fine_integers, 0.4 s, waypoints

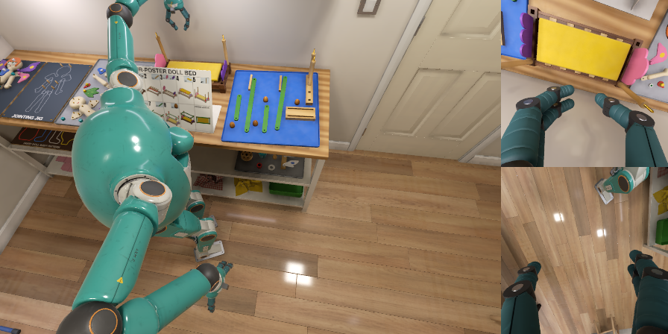R 112 -456 64, 1 1 -100, 64 77 1, 126, tips 0 -75 146, 12 74 147, -12 74 147. L 323 731 286, 0 0 -100, -95 31 0, 30, tips 0 24 145, 12 -23 146, -12 -23 146. Base. Camera 224 -601 1024, 14 49 -86, 93 -37 -5
11194,-45561,6418,10736,29487,166,12610,0,-7492,14557,1152,7366,14673,-1152,7366,14673,32300,73119,28598,18407,-25424,40,2987,0,2416,14514,1151,-2298,14609,-1151,-2264,14615,0,0,0

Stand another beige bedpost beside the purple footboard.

11192,-45556,6421,10735,29487,167,12610,0,-7487,14560,1151,7360,14675,-1151,7360,14675,32298,73121,28596,18410,-25422,48,3034,0,2445,14521,1152,-2307,14603,-1152,-2342,14645,2341,-1369,0
